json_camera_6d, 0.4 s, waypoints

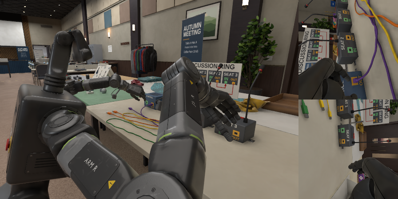R 228 84 486, 60 79 -10, 44 -22 87, 96, tips 15 -12 123, 21 106 124, 4 106 125, -13 107 122, -28 104 102. L -53 1 1172, 38 54 76, -89 -1 45, 18, tips 15 -23 124, 15 -70 126, 6 -43 74, -10 -40 66, -22 -39 60. Base. Camera 365, 0 -97 -24
{"right": {"position": [0.228, 0.084, 0.486], "rotation": [-0.667, 0.573, 0.477, 0.436, -0.219, 0.873], "gripper": 0.096, "thumb": [0.015, -0.012, 0.123], "index": [0.021, 0.106, 0.124], "middle": [0.004, 0.106, 0.125], "ring": [-0.013, 0.107, 0.122], "little": [-0.028, 0.104, 0.102]}, "left": {"position": [-0.053, 0.001, 1.172], "rotation": [-0.254, 0.844, -0.472, -0.891, -0.015, 0.454], "gripper": 0.018, "thumb": [0.015, -0.023, 0.124], "index": [0.015, -0.070, 0.126], "middle": [0.006, -0.043, 0.074], "ring": [-0.010, -0.040, 0.066], "little": [-0.022, -0.039, 0.060]}, "base": [0.000, 0.000, 0.000]}

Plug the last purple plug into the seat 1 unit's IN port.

{"right": {"position": [0.228, 0.084, 0.486], "rotation": [-0.667, 0.572, 0.477, 0.436, -0.220, 0.873], "gripper": 0.096, "thumb": [0.015, -0.012, 0.123], "index": [0.021, 0.106, 0.124], "middle": [0.004, 0.106, 0.125], "ring": [-0.013, 0.107, 0.122], "little": [-0.028, 0.104, 0.102]}, "left": {"position": [-0.090, 0.010, 1.183], "rotation": [0.074, 0.853, -0.517, -0.996, 0.084, -0.002], "gripper": 0.018, "thumb": [0.015, -0.023, 0.124], "index": [0.016, -0.071, 0.126], "middle": [0.006, -0.043, 0.074], "ring": [-0.010, -0.040, 0.065], "little": [-0.021, -0.039, 0.060]}, "base": [0.000, 0.000, 0.000]}
